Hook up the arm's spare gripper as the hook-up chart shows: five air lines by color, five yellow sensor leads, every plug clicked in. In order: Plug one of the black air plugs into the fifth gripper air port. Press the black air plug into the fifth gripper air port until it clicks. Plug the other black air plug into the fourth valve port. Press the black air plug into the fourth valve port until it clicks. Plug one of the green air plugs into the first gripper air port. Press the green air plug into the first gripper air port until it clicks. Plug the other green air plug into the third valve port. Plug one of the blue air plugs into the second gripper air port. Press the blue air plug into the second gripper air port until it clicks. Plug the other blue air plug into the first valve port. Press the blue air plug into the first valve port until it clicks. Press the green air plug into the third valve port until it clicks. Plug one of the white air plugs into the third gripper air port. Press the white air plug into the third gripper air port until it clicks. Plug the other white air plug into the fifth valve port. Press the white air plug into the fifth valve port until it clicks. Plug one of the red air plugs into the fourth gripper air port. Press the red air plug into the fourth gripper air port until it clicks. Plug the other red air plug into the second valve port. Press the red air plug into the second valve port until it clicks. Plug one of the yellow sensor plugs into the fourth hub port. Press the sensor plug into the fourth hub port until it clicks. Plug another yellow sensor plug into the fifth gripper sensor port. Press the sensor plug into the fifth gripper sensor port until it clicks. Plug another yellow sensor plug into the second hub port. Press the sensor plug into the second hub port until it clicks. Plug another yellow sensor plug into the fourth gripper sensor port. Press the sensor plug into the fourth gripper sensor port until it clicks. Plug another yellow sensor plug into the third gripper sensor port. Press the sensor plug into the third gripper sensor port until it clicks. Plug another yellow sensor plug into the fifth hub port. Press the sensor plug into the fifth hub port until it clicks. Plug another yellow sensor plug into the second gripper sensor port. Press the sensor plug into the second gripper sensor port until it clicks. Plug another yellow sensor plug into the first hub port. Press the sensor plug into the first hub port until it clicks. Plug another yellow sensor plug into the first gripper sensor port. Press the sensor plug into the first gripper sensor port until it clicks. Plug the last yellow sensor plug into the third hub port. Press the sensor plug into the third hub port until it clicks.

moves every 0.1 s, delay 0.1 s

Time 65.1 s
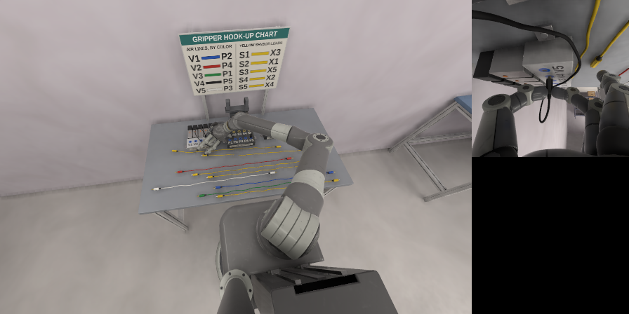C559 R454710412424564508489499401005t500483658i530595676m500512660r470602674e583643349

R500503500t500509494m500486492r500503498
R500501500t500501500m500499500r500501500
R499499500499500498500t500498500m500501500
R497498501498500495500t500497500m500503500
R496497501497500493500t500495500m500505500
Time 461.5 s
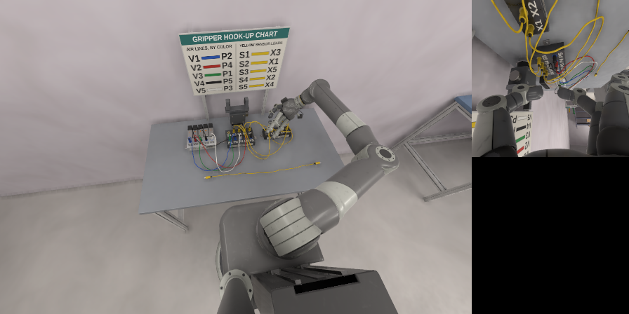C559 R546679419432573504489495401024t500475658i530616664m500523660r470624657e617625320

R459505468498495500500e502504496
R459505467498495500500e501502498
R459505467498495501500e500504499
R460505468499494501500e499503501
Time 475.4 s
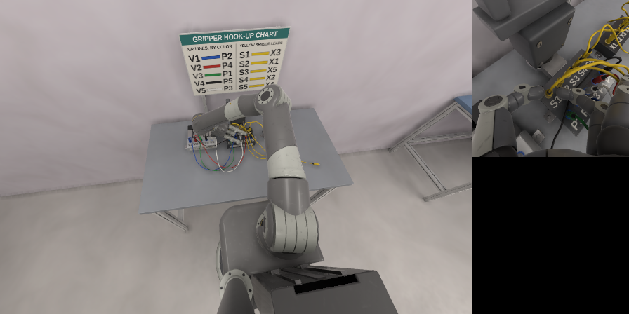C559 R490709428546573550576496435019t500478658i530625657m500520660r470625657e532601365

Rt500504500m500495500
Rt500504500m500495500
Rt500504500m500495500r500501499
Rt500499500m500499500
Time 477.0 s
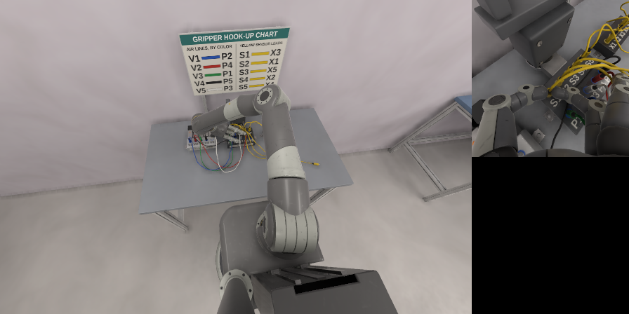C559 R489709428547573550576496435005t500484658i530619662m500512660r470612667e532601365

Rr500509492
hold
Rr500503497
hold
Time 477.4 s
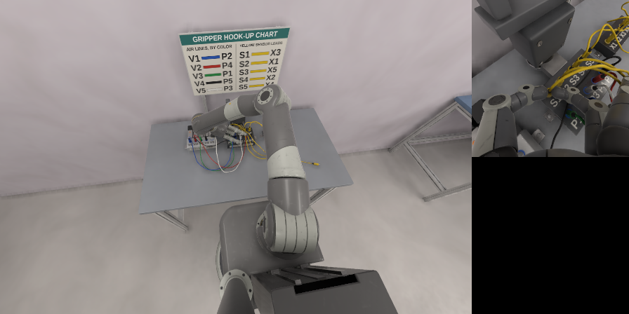C559 R489709428546573550576496435005t500484658i530627655m500512660r470625656e532601365

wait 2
R500502500
R500503501
R501506501
R501508500
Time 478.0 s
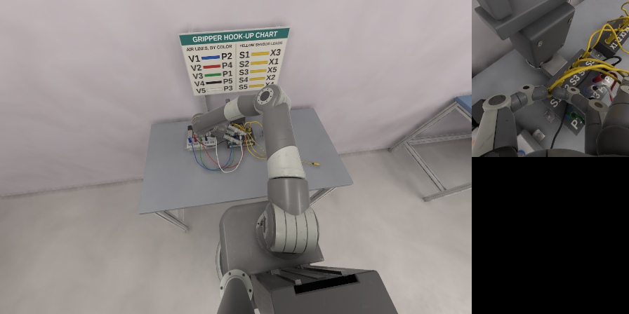C559 R489709429546573550576496436005t500484658i530627655m500512660r470626655e532601365

R501511500
R501513500e501512502
R501513500e503510501
hold
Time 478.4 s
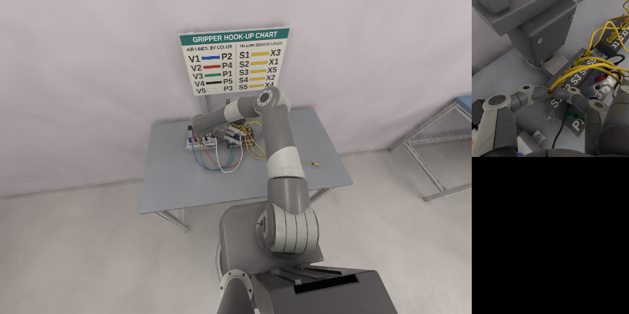C559 R489711429546573550576496435005t500484658i530627655m500512660r470626655e532603366

R501507500
R501503500
R501501500
R501499500
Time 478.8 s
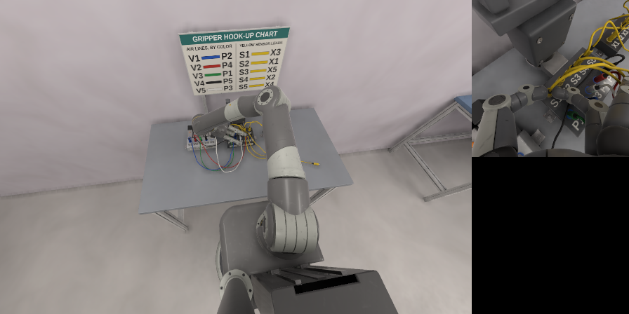C559 R489710428546573550576496436005t500484658i530627655m500512660r470626655e532602365

hold
hold
R500499500
hold
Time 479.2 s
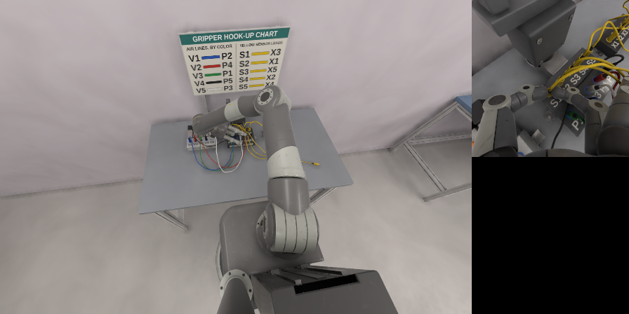C559 R489710428546573550576496435005t500484658i530627655m500512660r470626655e532602365

hold
hold
Rt500498500i500498502m500493495r500499501
Rt500489501m500512499
Rt500488501m500515499
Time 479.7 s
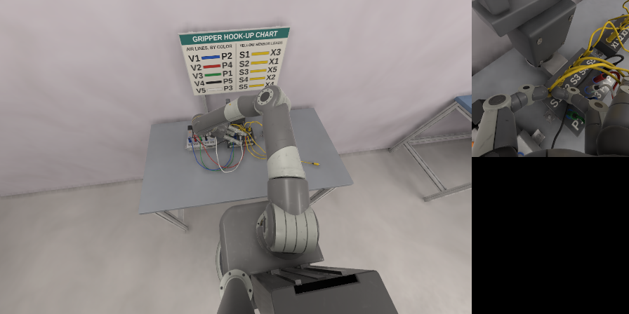C559 R489710428546573550576496435005t500483658i530626656m500512660r470626656e532602365

R500501500t500489500m500517500r500499501
Rt500497499m500512500
Rt500501499
Rm500503501
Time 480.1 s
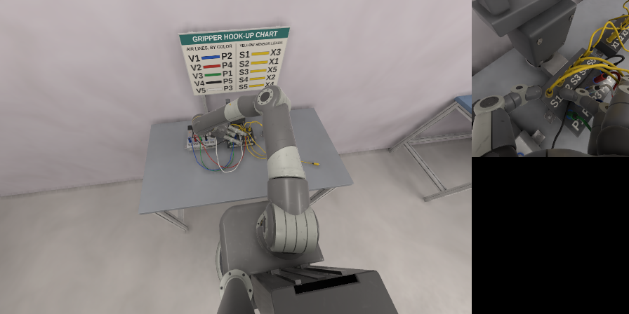C559 R489710428546573550576496436031t500473658i530625657m500528659r470625657e532602365

R500499499m500501501
R499498498m500499501
R496495495m500498501
R493492492m500497501
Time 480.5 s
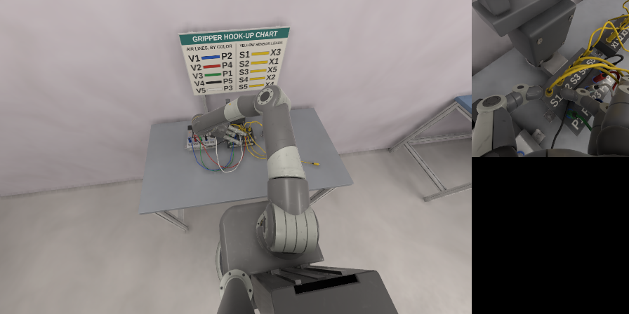C559 R489710428546573550576496436029t500475658i530625657m500528660r470625657e532601365

R490488489m500497501
R488483487m500497500
R486476485m500497500e495482496
R487469485e497479495
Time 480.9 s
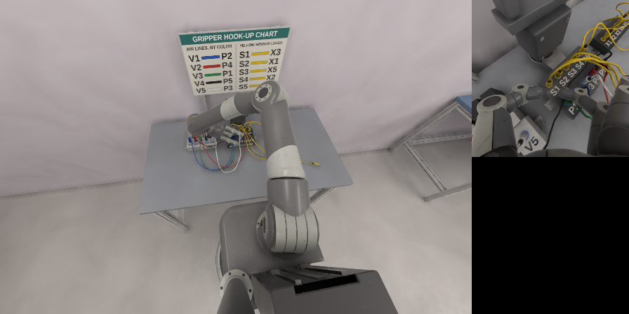C559 R484703422546573551577496436026t500475658i530625657m500525661r470624657e530596364

R493466487e499476494
R500465488499502500500e502472492
R513471489499505500500e508474492
R525479488499507499500e514478492
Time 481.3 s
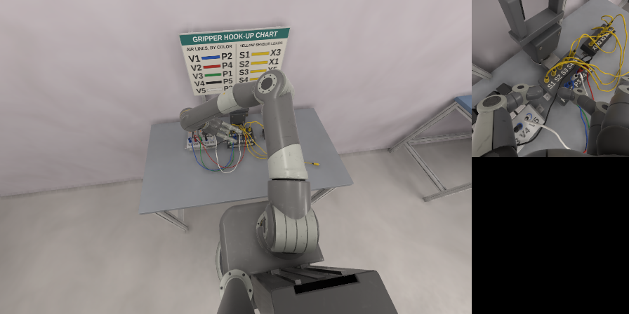C559 R482688416546573550576496435024t500475658i530625657m500523660r470624657e530585361

R538489487499509499500e519482493
R547497486499511499500e523486494
R552501485498512499500e524487493
R553503485498512499500e525487492
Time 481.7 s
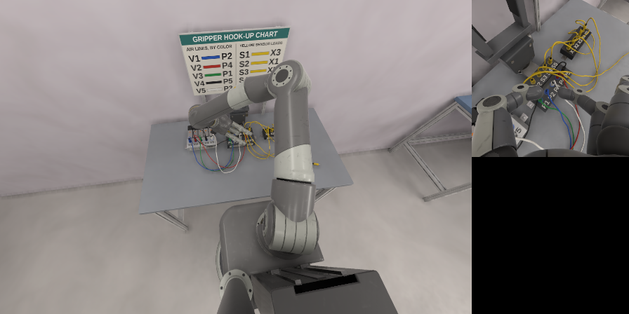C559 R500684410553574542566495425024t500475658i530625657m500523660r470624657e539577358

R552502485498512499500e525489492
R552502484498512499500e526490491
R552503484498512499500e526491490
R552502484499512499500e525492490
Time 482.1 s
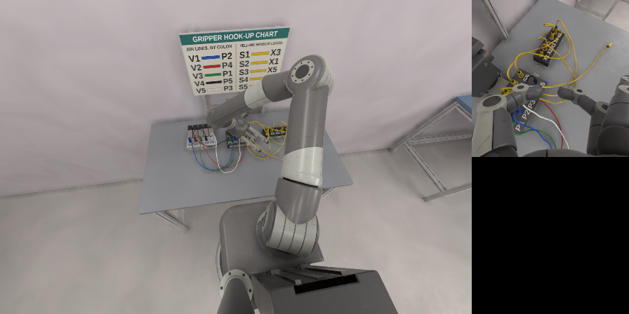C559 R524685403560574530551493415024t500475658i530625657m500523660r470624657e551571354

R551502485499512499500e526492489
R552502485498512499500e526493488
R552502484498512499500e526493487
R551502484499512500500e526494486
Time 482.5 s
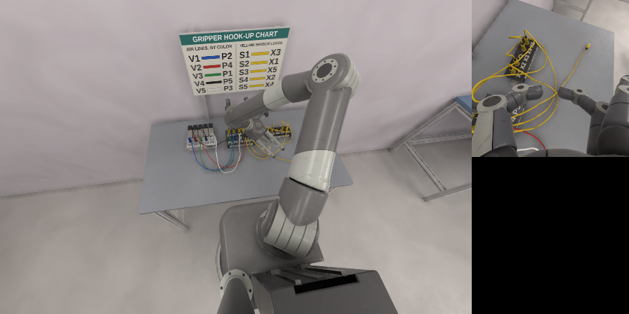C559 R547686396565574517535491407024t500475658i530625657m500523660r470624657e563568349

R551502484499511499500e526495485
R552502485498511499500e525497485
R552502485498512499500e525497484
R551502485499512499500e524498484
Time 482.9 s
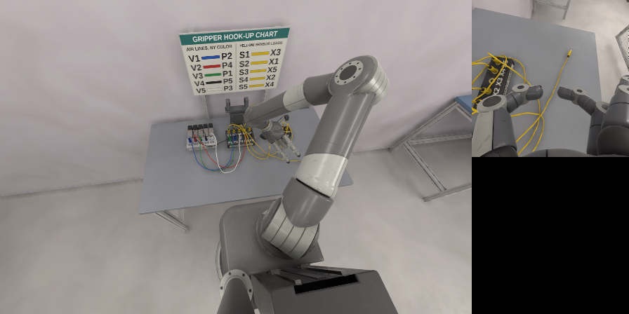C559 R567687389567574506520489403024t500475658i530625657m500523660r470624657e575565342

R551502484499511499500e524498484
R551502485499511500500e523499484
R549506486499511500500e521504486
R545511487499510499500e519509490
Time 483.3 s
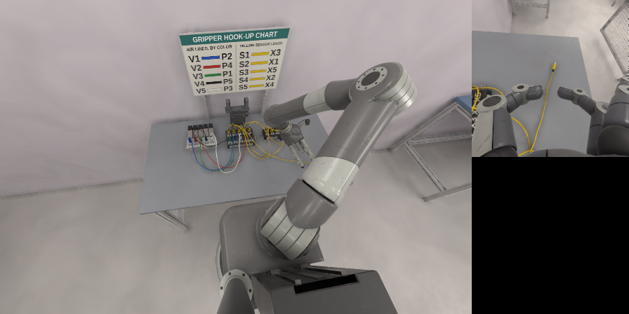C559 R593688382567573491500488401024t500475658i530625657m500523660r470624657e586565335

R537518488499508499500e517514496
R531525490499507500500e516519500
R527531492500506500500e515525503
R523535494500504499500e514528505
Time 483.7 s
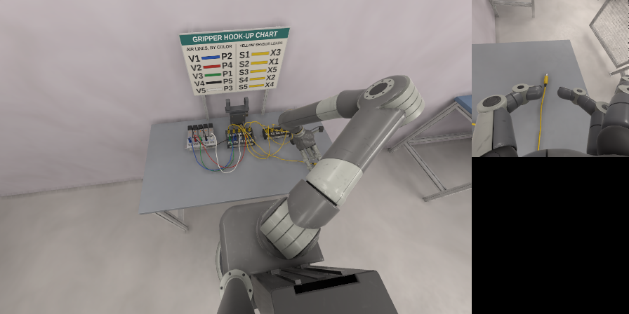C559 R610698376566573481488486402024t500475658i530625657m500523660r470624657e594571332

R518533494500503499500e511527506
R515528495500503500500e509523504
R511520496500502500500e506516502
R507513497e504511501
